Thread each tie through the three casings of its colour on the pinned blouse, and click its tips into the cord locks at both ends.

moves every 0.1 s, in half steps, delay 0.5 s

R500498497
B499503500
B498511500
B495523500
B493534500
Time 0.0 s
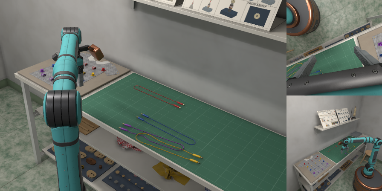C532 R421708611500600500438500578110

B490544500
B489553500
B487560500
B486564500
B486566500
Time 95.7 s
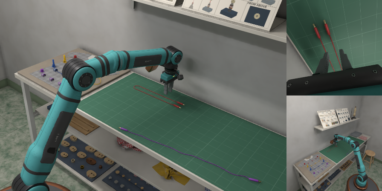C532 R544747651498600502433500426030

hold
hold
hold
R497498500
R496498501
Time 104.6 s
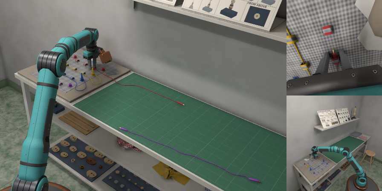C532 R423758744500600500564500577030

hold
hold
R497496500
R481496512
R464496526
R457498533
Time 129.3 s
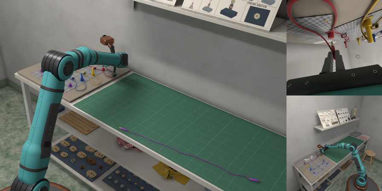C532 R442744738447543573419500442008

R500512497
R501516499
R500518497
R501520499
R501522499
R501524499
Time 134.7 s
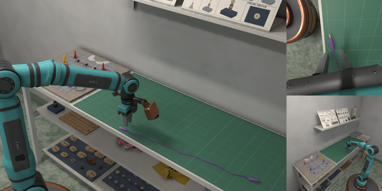C532 R488754585500600500546500589030

hold
R496498501
hold
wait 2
R499514501500502500500
R499530501
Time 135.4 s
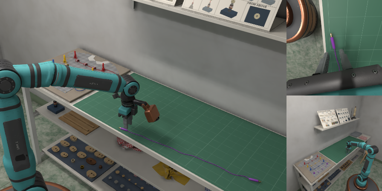C532 R488755584500600500546500589030

R499540501500502500500
R499536499
R497528497
R499518499
R497510500
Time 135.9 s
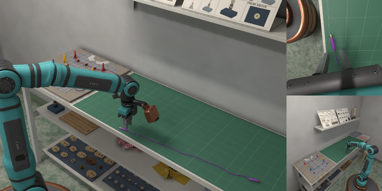C532 R487757585500600500546500589030

hold
hold
R497500500500502500470
hold
hold
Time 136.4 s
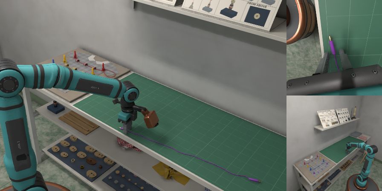C532 R487764585500600500547500588030

hold
hold
hold
R497474500
R493448504
R474428525
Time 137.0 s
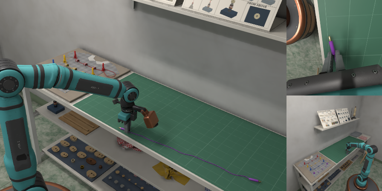C532 R487764585500600500547500588009

R450428549500502500500
R424450576500504500500
R406472593500506500500
R399488603501506501500
R395494604501508501500
R395494604501508501500
R395494604501508501500
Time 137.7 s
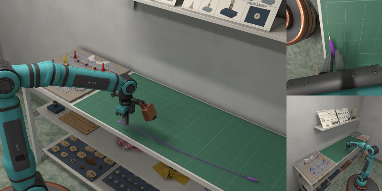C532 R483754589500600500548500588009

R395494604501506501500
R396494606501506501500
R396494606501506501500
R395494604503506503500
R395494604503506503500
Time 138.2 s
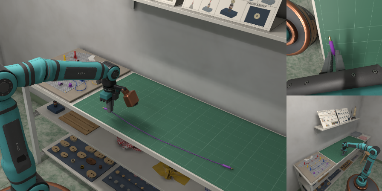C532 R462750611501600499553500585009

R395494604501508501500
R395496607501508501500
R396494606501508501500
R396498603501506501500
R399502600501506501500
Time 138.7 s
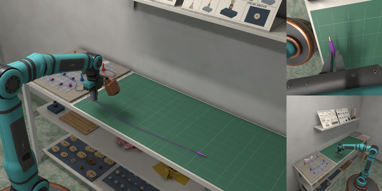C532 R438749634501600499557500582009

R404516593
R412528582501504501500
R430532562
R448530544
R470520523
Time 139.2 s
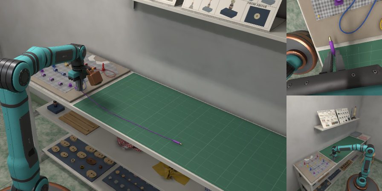C532 R415748658501600499562500579009

hold
hold
hold
hold
R499498499
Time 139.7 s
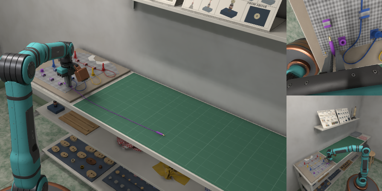C532 R396754675501600500564500577009

hold
R499502499
R499512499500502500500
R497516500
R496516501
R489508508
R477502517
R466498525
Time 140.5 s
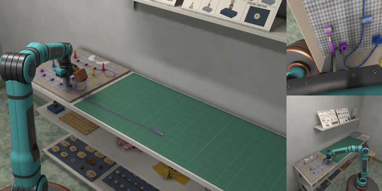C532 R395755677500600500564500577009

R461496529
R464498526501500501500
R474498519
R486498511
hold
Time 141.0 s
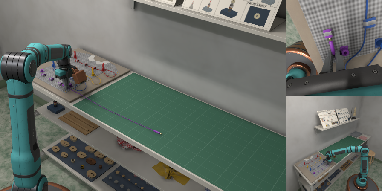C532 R393759678500600500564500577009

R497496500500500500521
hold
hold
hold
R490498504
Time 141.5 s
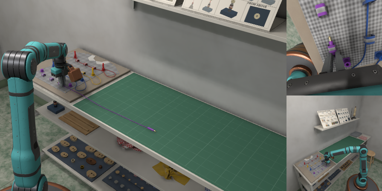C532 R386759684500600500564500577009

R474498517500498500500
R463498528
R458498532
R468496525
R481496512
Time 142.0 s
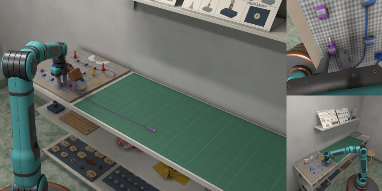C532 R386758684500600500564500577030

R494496503
hold
hold
hold
hold
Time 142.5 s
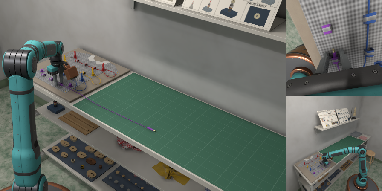C532 R379759690500600499564500577030

R501496496
hold
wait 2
R500496497500500500470
hold
hold
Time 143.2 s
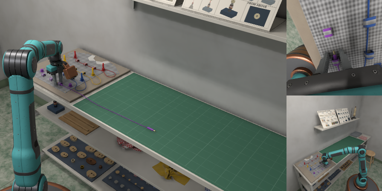C532 R378758690500600500564500577030

R499498499
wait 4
R497496500
R481496512
R464496526
R457498533
